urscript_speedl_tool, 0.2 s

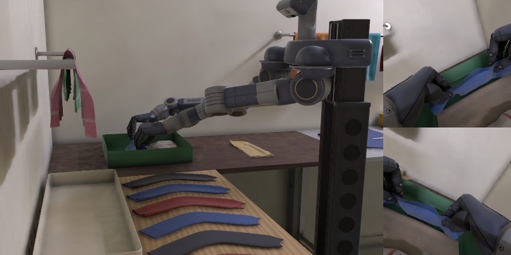R -256 397 1837, -36 85 -40, -85 -47 -24, 0, tips 14 38 125, 21 51 126, 5 51 126, -12 47 121, -28 49 110. L -213 400 1693, -50 85 17, 86 47 20, 0, tips 15 -38 126, 20 -53 126, 4 -49 127, -13 -47 122, -27 -49 109. Base. Camera 468, 0 19 98, 100 0 0

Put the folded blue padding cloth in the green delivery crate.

speedl(in_tool([-0.001, -0.059, 0.011, -0.03, 0.02, 0.05]), a=5) # right
rq_move(255) # right
set_thumb([0.000, 0.000, 0.000]) # right
set_index([0.000, 0.000, 0.000]) # right
set_middle([0.000, 0.000, 0.000]) # right
set_ring([0.000, 0.000, 0.000]) # right
set_little([0.000, 0.000, 0.000]) # right
speedl(in_tool([-0.001, 0.060, 0.013, 0.03, 0.02, -0.04]), a=5) # left
rq_move(255) # left
set_thumb([0.000, 0.000, 0.000]) # left
set_index([0.000, 0.000, 0.000]) # left
set_middle([0.000, 0.000, 0.000]) # left
set_ring([0.000, 0.000, 0.000]) # left
set_little([0.000, 0.000, 0.000]) # left
set_base([0.000, 0.000, 0.00])
